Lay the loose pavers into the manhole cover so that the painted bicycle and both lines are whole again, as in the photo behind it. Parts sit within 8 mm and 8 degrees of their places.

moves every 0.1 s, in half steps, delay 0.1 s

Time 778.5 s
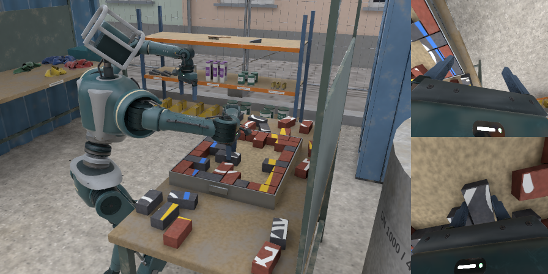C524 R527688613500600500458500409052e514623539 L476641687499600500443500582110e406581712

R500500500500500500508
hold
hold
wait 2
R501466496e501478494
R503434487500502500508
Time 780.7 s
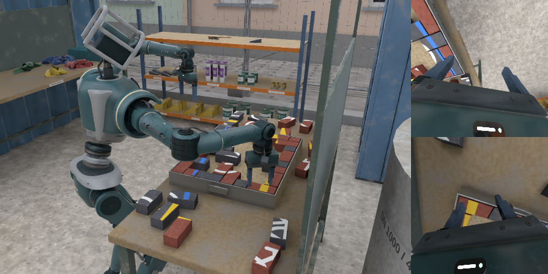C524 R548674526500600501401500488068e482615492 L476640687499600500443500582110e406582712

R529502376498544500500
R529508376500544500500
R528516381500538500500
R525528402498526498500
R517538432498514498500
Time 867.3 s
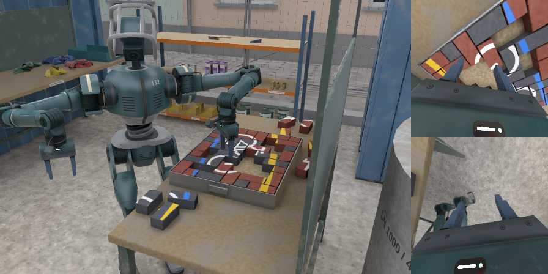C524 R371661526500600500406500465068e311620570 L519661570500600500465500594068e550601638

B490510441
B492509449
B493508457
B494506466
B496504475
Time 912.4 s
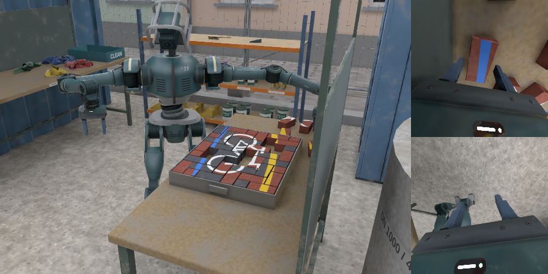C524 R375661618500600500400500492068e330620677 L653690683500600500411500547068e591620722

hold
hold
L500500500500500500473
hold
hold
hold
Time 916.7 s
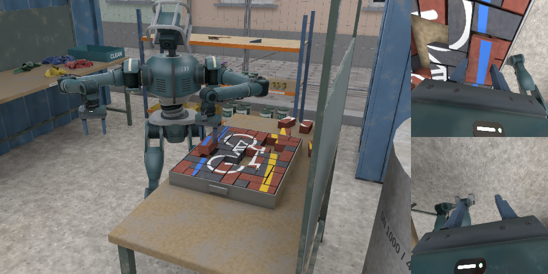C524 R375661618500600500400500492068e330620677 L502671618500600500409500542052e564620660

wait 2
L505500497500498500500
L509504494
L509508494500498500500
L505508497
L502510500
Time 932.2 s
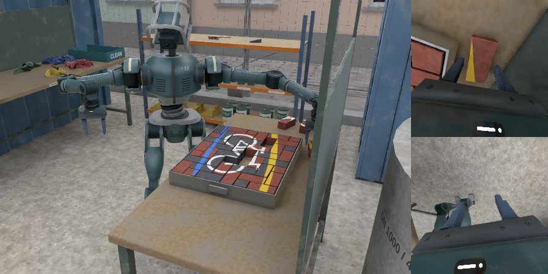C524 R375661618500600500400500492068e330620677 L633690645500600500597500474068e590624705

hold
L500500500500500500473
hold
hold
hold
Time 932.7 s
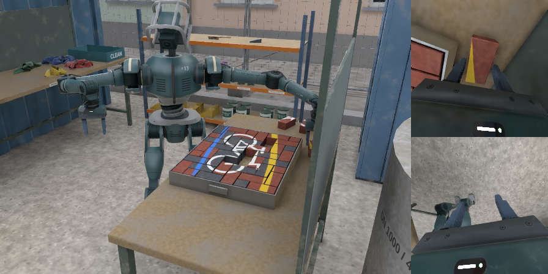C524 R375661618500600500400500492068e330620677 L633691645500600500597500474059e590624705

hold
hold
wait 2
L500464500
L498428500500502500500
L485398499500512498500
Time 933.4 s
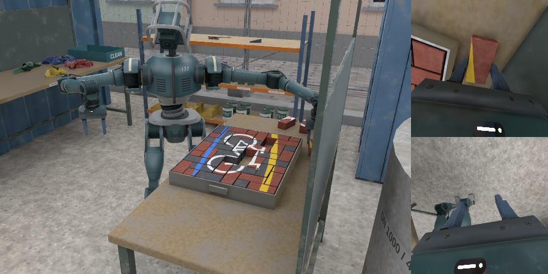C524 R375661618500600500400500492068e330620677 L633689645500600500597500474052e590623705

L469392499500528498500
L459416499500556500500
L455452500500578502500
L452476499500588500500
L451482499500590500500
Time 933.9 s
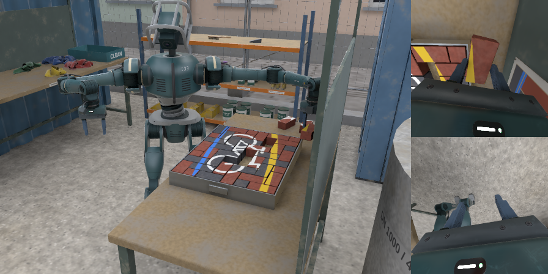C524 R375661618500600500400500492068e330620677 L624667645500600500575500434052e591619711

L449486500500592500500
L449490500500592500500
L449494500500590500500
L449496500500590500500
L449496500500590500500
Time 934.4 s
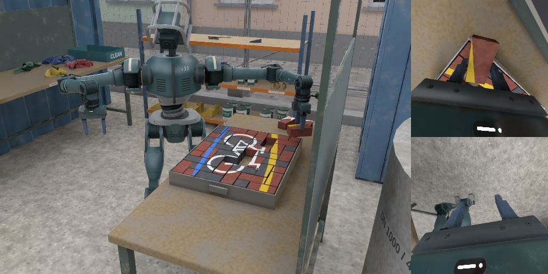C524 R375661618500600500400500492068e330620677 L611665645501600500501500400052e591619716

L449496500500590500500
L449496500500590500500
L449498500500590500500
L449498500500592500500
L449498500500592500500
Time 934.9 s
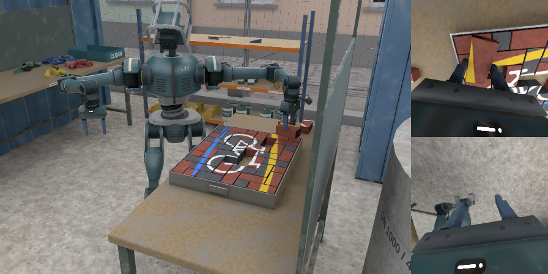C524 R375661618500600500400500492068e330620677 L597665645500600500426500432052e591618719

L449498500500590500500
L449500500500590500500
L449502500500590500500
L449506501502588500500
L449514501502574500500
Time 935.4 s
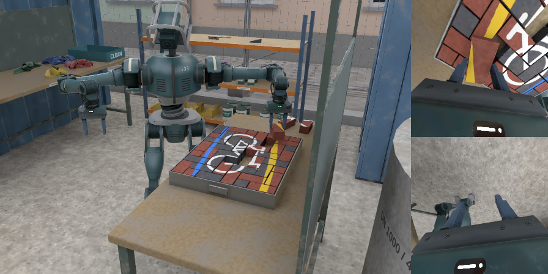C524 R375661618500600500400500492068e330620677 L584666644500600500400500509052e591619719

L453522501500554500500
L471520500498530500500
L490512500
hold
hold
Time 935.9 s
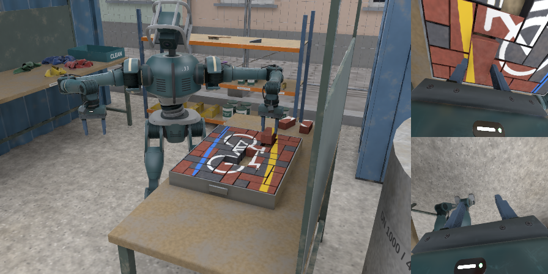C524 R375661618500600500400500492068e330620677 L576671644500600500409500542052e591619718

L500496500
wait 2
L500506500
L502514500
L502518500
L500516500
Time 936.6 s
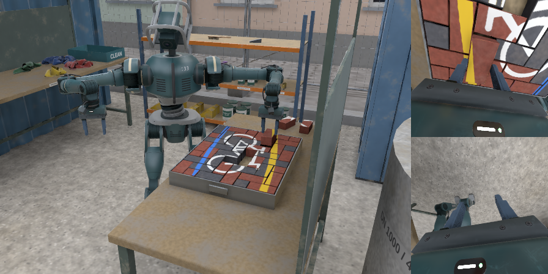C524 R375661618500600500400500492068e330620677 L576674644500600500409500542052e591619718

L498518500
L498522500
L500526500
L500526500
L500520500
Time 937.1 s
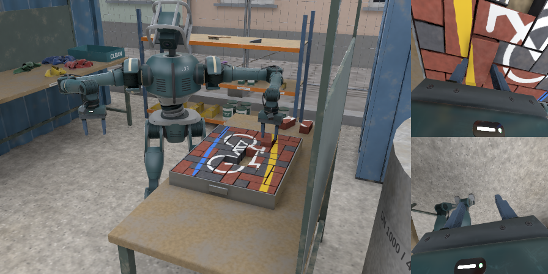C524 R375661618500600500400500492068e330620677 L576680644500600500409500542052e591620718

L500516502
L500508502
L498502500
hold
hold
L500496500
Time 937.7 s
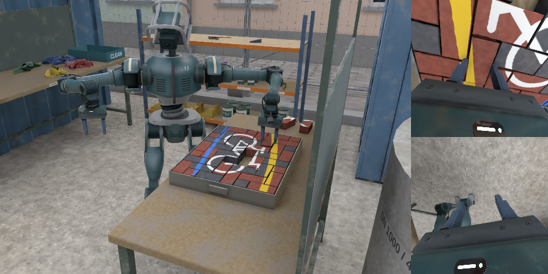C524 R375661618500600500400500492068e330620677 L576684644500600500409500542052e591621717

hold
L500500500500500500516
hold
hold
hold
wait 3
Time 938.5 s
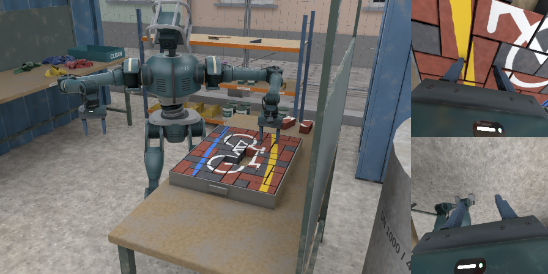C524 R375661618500600500400500492068e330620677 L576684644500600500409500542068e591621717

hold
L504472509
L511446522
L527444553500506500500
L542462585502512500500
L552478603500514500500
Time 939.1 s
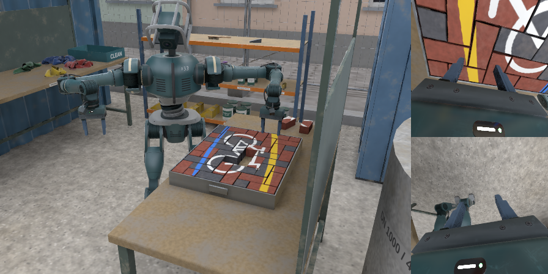C524 R375661618500600500400500492068e330620677 L580675652500600500410500544068e591618724

L553490605500514500500e476468608
L551498607502514500500e468472602
L553500607502516500500e461478599
L554500609500516500500
L553500607500516500500
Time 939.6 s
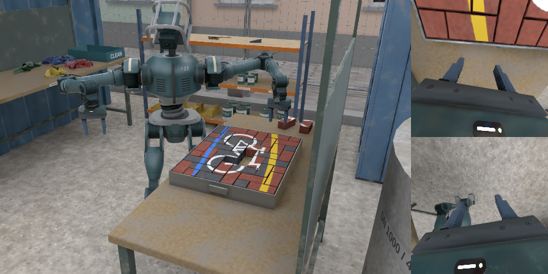C524 R375661618500600500400500492068e330620677 L594673681500600500417500556068e584610752

L553500607502514500500
L553500607502514500500e451490565
L553502607500516500500e452498558
L553504607500516500500e454500552
L553508607502516500500e460502542
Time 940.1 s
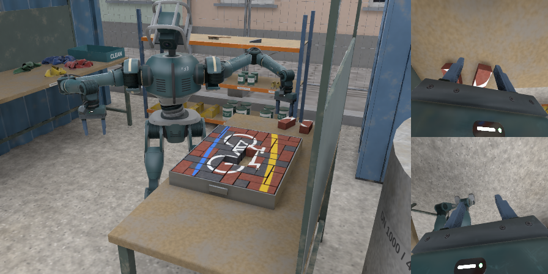C524 R375661618500600500400500492068e330621677 L608673709500600500426500567068e571606771

L550516601502514500500e468506532
L539528581502510500500e478510521
L528536557
L515528529
L504516509500502500500
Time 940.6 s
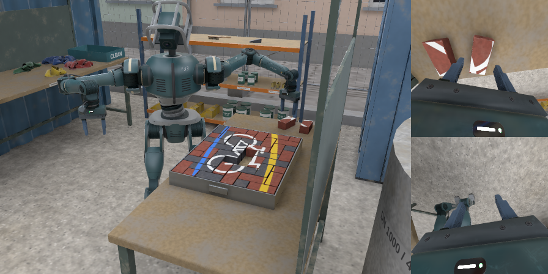C524 R375661618500600500400500492068e330621677 L618680730500600500432500573068e564608779

hold
L500502498
hold
hold
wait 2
L500512500500496500500
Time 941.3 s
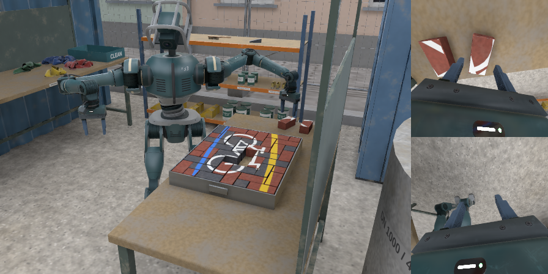C524 R375661618500600500400500492068e330620677 L618681731500600500432500574068e564609779

L498524500500492500500
L498532500500492500500
L500532500
L500528500
L500522500
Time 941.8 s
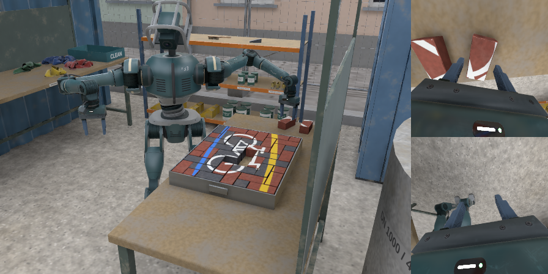C524 R375661618500600500400500492068e330620677 L618688731500600500429500571068e565610778

L500514500
L500508500
hold
hold
L500500500500500500473
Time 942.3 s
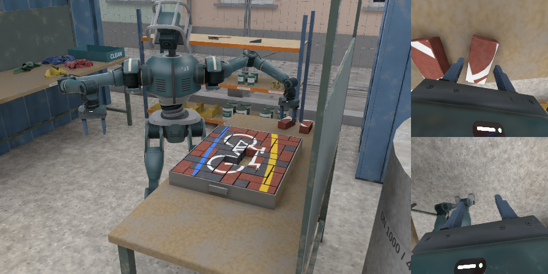C524 R375661618500600500400500492068e330620677 L618691731500600500429500571068e565611778

hold
hold
hold
hold
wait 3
L500466500e493496506
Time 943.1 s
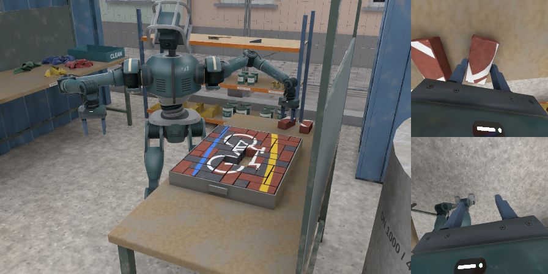C524 R375661618500600500400500492068e330620677 L618691731500600500429500571052e565611778

L500430498e488486509
L493400485
L481388470500502498500
L461410439500510500500
L443442413500516500500e516486482
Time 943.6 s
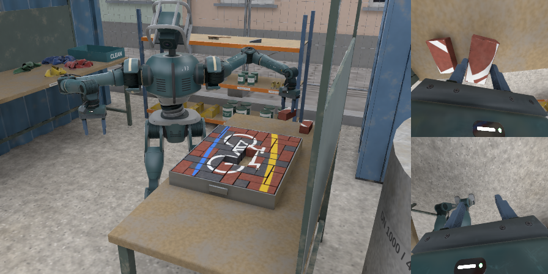C524 R375661618500600500400500492068e330620677 L616672728500600500430500571052e563605779

L433474396500524500500
L431488395500528500500
L430496393498530500500
L430498391498532500500e551512445
L430498391498532500500e556518432
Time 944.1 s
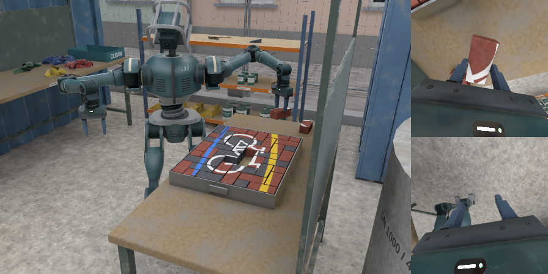C524 R375661618500600500400500492068e330620677 L599665702500600500447500585052e571603771

L430496393500532500500e557518419
L431496395500530502500e557524407
L428496393500530502500e554532395
L430496393498530500500e545536385
L430498393498532500500
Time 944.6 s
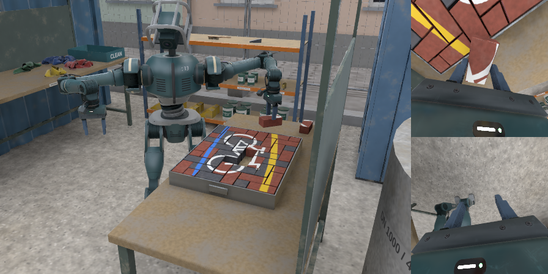C524 R375661618500600500400500492068e330620677 L581665673500600501473499596052e586609748

L430498393498532500500
L428496393500532500500
L428496393500530500500
L428496393498530500500
L429498395498532500500
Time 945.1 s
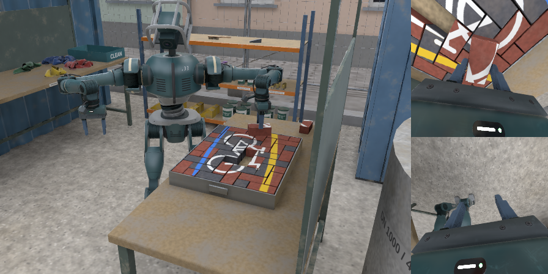C524 R375661618500600500400500492068e330620677 L563665645500600501502499600052e591621713

L431496395498532500500
L430496393500532500500e449516378
L428498393500530500500e441508386
L428500393498528498500e433504394
L434506398498524500500e429502407
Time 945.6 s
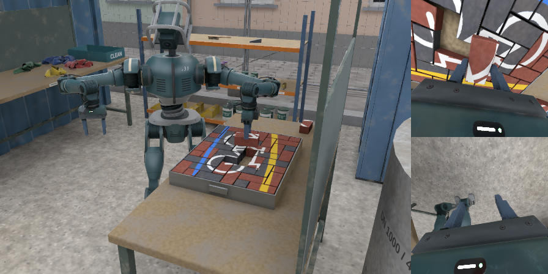C524 R375661618500600500400500492068e330620677 L544665616500600501530499595052e580627680

L446518416498516500500
L459526438498508500500
L478520466
L493512489
hold
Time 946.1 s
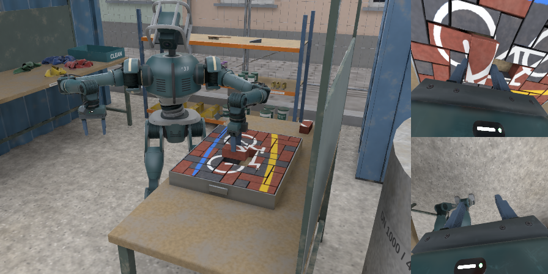C524 R375661618500600500400500492068e330620677 L531670597500600500542500591052e565629662

hold
L502496500
hold
hold
hold
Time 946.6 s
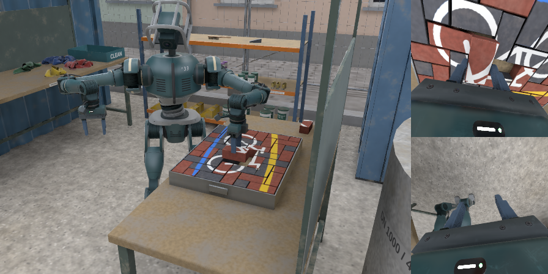C524 R375661618500600500400500492068e330620677 L532671597500600500542500591052e565629663

L502506500
L504516499
L504520499
L502516500
L500518502
L498522502
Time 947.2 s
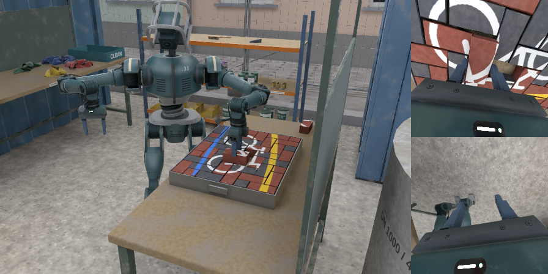C524 R375661618500600500400500492068e330620677 L532676596500600500542500591052e565631663

L500526500
L500526500
L500520500
L498514500
L500508500
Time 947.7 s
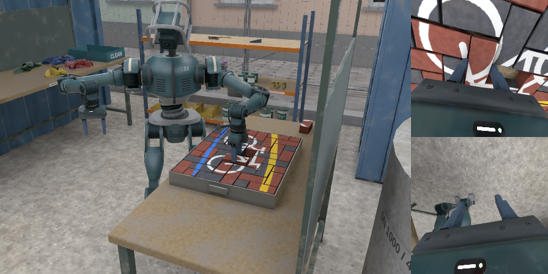C524 R375661618500600500400500492068e330620677 L532683596500600500542500591052e565634664

L500504500
hold
hold
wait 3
L498494500
hold
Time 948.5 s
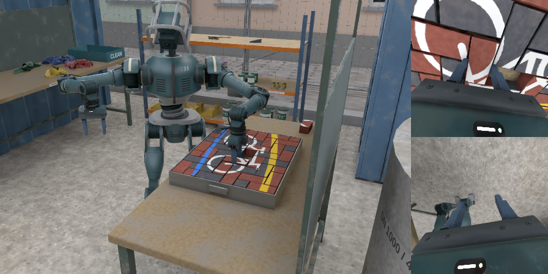C524 R375661618500600500400500492068e330620677 L532684596500600500542500591052e565634664

hold
hold
L500500500500500500516
hold
hold
hold
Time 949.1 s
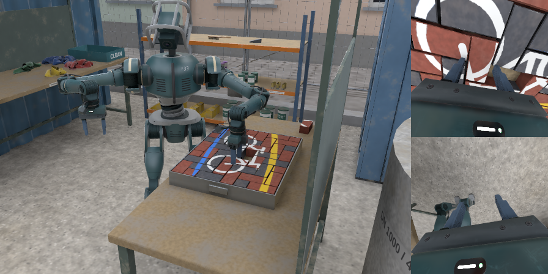C524 R375661618500600500400500492068e330620677 L532684596500600500542500591067e565634664

hold
hold
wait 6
L509470510
L522442524500496500500
L549442550500486500500
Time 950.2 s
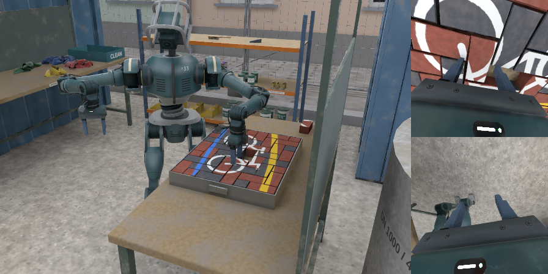C524 R375661618500600500400500492068e330620677 L533682597500600500542500591068e566634664

L573464578500478500500
L587482593502470500500
L590492596502464500500
L590500596502460500500
L590502598500460502500
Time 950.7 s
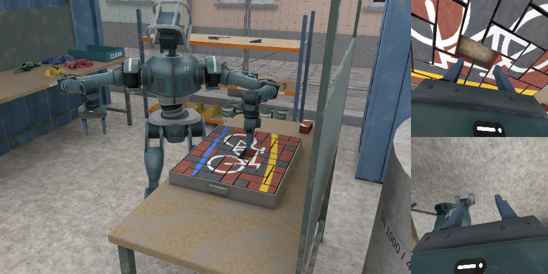C524 R375661618500600500400500492068e330620677 L551673617500600500521500598068e582629684

L590500598500460502500
L590500596502460500500
L587500595502460500500
L587500595500460500500
L590500596500460500500
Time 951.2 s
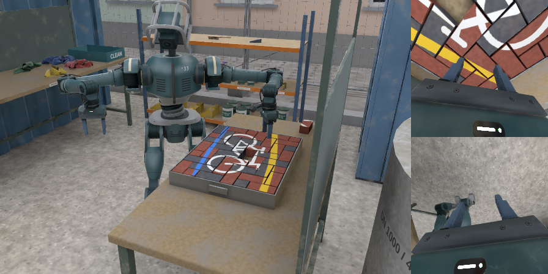C524 R375661618500600500400500492068e330620677 L575673642500600500484500599068e591621715

L590500598502460500500
L590500596502462500500e482458590
L590500596500462500500e477468585
L590500596500460500500e474468574
L590500596500460500500e474472564
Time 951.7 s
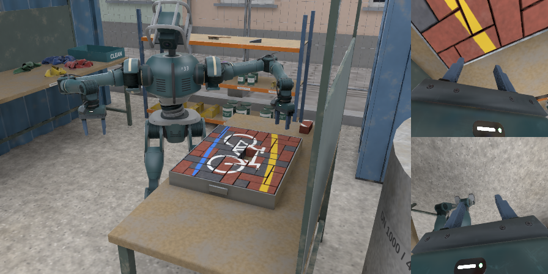C524 R375661618500600500400500492068e330620677 L598673668500600500450500587068e588609742

L590500596502460500500
L590500596500460500500
L590502598502460500500
L590502596502462500500
L587506595500466500500e491502516
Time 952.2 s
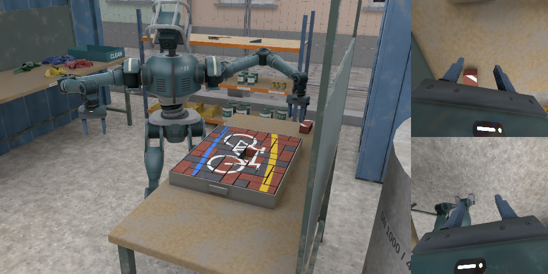C524 R375661618500600500400500492068e330620677 L622673694500600500422500562068e581603755

L585514591500470498500e498512509
L571528576502480498500
L549538554502490498500
L527532527
L508518506500500500500
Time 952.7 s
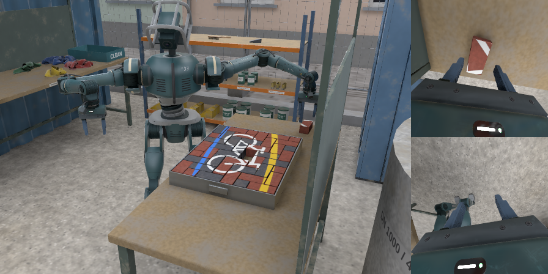C524 R375661618500600500400500492068e330620677 L641679715500600500410500543068e581606756

L500506498
hold
L500500500
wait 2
L500512500500504500500
L500522500500508500500
